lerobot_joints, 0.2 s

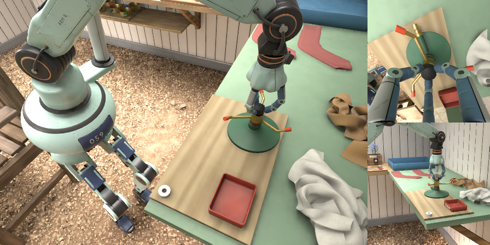R joints -26 34 73 -5 64 70, 518 258 941, 0 0 -100, 74 -67 0, 25, tips 0 -20 146, 18 11 146, -19 10 146. Torso joints 219. Base. Camera 656 -232 1417, -44 51 -74, 80 60 -6
{"j1.pos": -26.1, "j2.pos": 34.1, "j3.pos": 73.0, "j4.pos": -4.7, "j5.pos": 63.8, "j6.pos": 70.0, "grip.pos": 18, "thumb_x.pos": 0.0, "thumb_y.pos": -20.4, "thumb_z.pos": 146.2, "index_x.pos": 17.5, "index_y.pos": 10.7, "index_z.pos": 145.5, "middle_x.pos": -18.6, "middle_y.pos": 10.3, "middle_z.pos": 145.8, "t1.pos": 219.4, "forward.pos": 0.0, "left.pos": 0.0, "turn_left.pos": 0.0}

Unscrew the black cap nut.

{"j1.pos": -26.0, "j2.pos": 34.0, "j3.pos": 72.7, "j4.pos": -4.6, "j5.pos": 64.3, "j6.pos": 39.8, "grip.pos": 7, "thumb_x.pos": 0.0, "thumb_y.pos": -3.3, "thumb_z.pos": 138.2, "index_x.pos": 0.1, "index_y.pos": -1.0, "index_z.pos": 135.4, "middle_x.pos": 0.4, "middle_y.pos": 0.3, "middle_z.pos": 134.8, "t1.pos": 219.5, "forward.pos": 0.0, "left.pos": 0.0, "turn_left.pos": 0.0}
